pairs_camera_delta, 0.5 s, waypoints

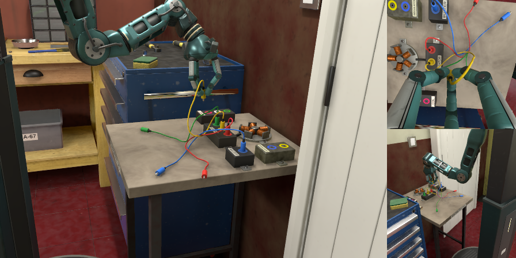R 27 -111 1084, 6 99 15, -99 5 12, 7, tips 0 -13 151, 8 5 150, -11 6 151. Base. Camera 1246, 3 -93 -36

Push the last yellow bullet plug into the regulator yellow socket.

position x=+88 y=-8 z=-58 rotation rx=-0.7 ry=+11.2 rz=+4.7 grip=+9 thumb thumb_x=+0 thumb_y=+24 thumb_z=-15 index index_x=-26 index_y=-15 index_z=-21 middle middle_x=+29 middle_y=-17 middle_z=-23 | base forward=+0 left=+0 turn_left=+0.0
